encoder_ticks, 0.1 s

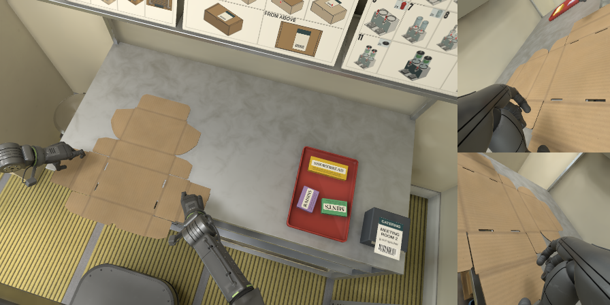R joints 59 73 -86 121 49 -35 28, 452 -228 784, 5 3 -100, 82 57 6, 32, tips 13 9 92, 13 70 93, 5 37 63, -8 34 56, -18 33 50. L joints 58 64 -82 110 63 -31 10, 494 195 784, 8 -9 -99, -74 66 -13, 33, tips 13 -8 92, 13 -71 93, 5 -37 62, -8 -34 55, -18 -33 50. Torso joints 651. Base. Camera 248 -393 1829, 38 9 -92, 28 -96 2
2715,2874,1074,3419,2610,1646,2364,32,13,9,92,13,70,93,5,37,63,-8,34,56,-18,33,50,2710,2780,1114,3305,2765,1691,2166,33,13,-8,92,13,-71,93,5,-37,62,-8,-34,55,-18,-33,50,651,0,0,2048

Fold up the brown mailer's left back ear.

2762,2796,1054,3413,2695,1567,2234,34,13,7,93,12,72,94,5,36,63,-8,34,56,-18,33,51,2706,2739,1127,3166,3149,1780,1717,35,14,-7,94,13,-72,94,5,-37,63,-8,-34,55,-18,-33,49,651,0,0,2048
